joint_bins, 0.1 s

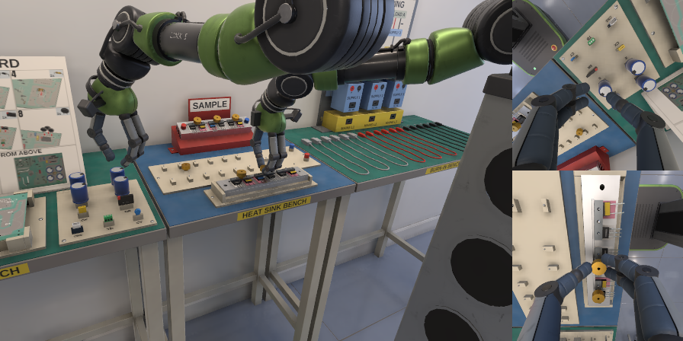R joints -47 -1 79 -32 -52 -124, 394 49 59, -1 0 -100, -100 -10 1, 14, tips 0 -16 145, 12 14 146, -12 16 147. L joints 17 -10 97 -22 -53 -144, 432 365 113, 0 0 -100, 70 71 0, 24, tips 0 21 146, 12 -20 147, -12 -20 146. Torso joints 829. Base. Camera -219 439 392, 77 -46 -43, -48 -87 7

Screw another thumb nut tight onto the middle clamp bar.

126 136 119 125 102 164 0 128 128 128 128 128 128 128 127 128 128 128 128 128 128 128 48 128 128 128 128 128 128 128 128 128 128 128 128 128
